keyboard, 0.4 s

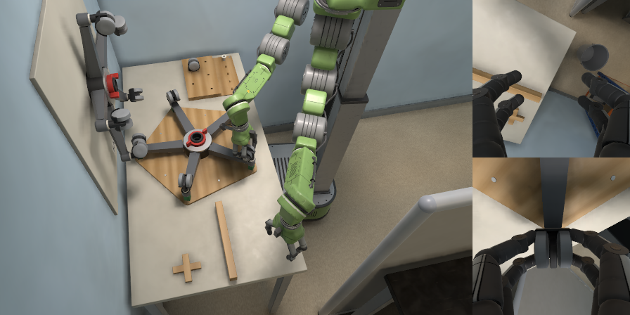R 48 1156 823, 17 98 -6, 40 -1 92, 37, tips 18 -24 144, 18 29 145, -18 29 144, -18 -24 143. L 154 1060 418, -1 100 0, 56 0 -83, 78, tips 18 47 146, 18 -47 147, -18 -47 146, -18 47 147. Base. Camera 1259, 1 82 57, 100 -1 0

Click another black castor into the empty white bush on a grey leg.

R> r20 w3 k1 l2 x14 L> a2 f2 s2
